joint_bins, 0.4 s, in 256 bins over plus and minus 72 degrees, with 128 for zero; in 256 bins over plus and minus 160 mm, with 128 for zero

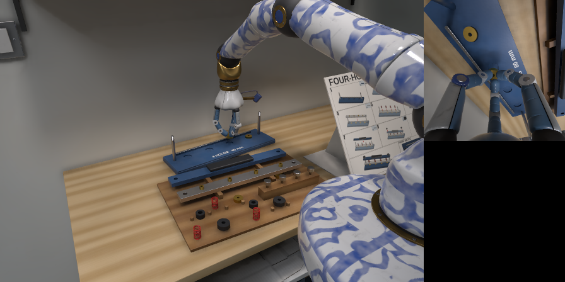R joints -3 65 -7 56 8 60 -128, 677 -5 60, 0 1 -100, -56 83 1, 9, tips 0 -12 145, 10 7 145, -11 7 145. Torso joints 569. Base. Camera -121 462 488, 80 -40 -44, -46 -89 -4

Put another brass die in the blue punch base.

128 130 128 126 128 128 128 0 128 123 132 134 131 134 121 131 134 128 128 128 128
